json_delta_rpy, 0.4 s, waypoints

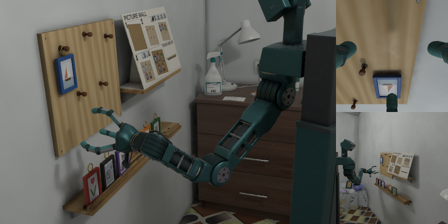R 397 533 1031, 89 42 17, -45 75 49, 107, tips 0 -62 152, 54 31 152, -53 30 152. Base. Camera -629 1132 1473, 71 -63 -32, -67 -74 -4

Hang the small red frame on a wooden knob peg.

{"arm": {"position": {"x": -14.1, "y": -4.4, "z": -144.0}, "rotation": {"roll": -0.1, "pitch": 0.2, "yaw": 0.0}, "thumb": {"thumb_x": 0.0, "thumb_y": 0.3, "thumb_z": 0.0}, "index": {"index_x": -0.6, "index_y": 0.4, "index_z": 0.0}, "middle": {"middle_x": -0.3, "middle_y": 0.1, "middle_z": 0.0}}}
